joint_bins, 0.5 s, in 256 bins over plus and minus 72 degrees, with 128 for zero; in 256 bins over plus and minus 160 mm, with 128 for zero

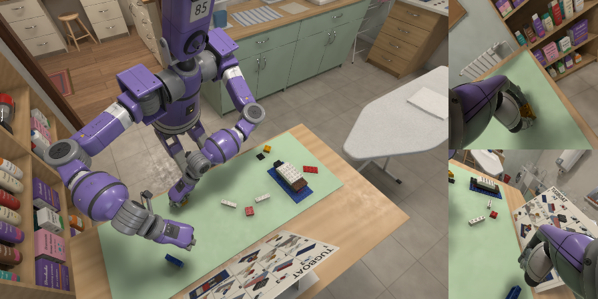R joints 101 84 -80 97 106 -54 -30, 481 -388 1002, 0 0 -100, 80 60 0, 0, tips 21 44 80, 17 48 124, 6 44 75, -10 40 67. L joints 92 -13 -94 81 71 -52 -4, 307 -293 890, 0 0 -100, 15 99 0, 26, tips 15 -24 124, 23 -65 125, 6 -64 125, -10 -40 61. Torso joints 452. Base. Camera 733 -429 1729, -45 42 -79, 71 71 -3

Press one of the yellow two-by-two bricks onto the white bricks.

128 128 128 128 128 128 128 0 128 128 128 128 128 128 128 128 128 128 128 128 133 138 135 138 135 122 124 29 128 128 128 128 128 128 128 128 128 128 127 125 128 128 128 128
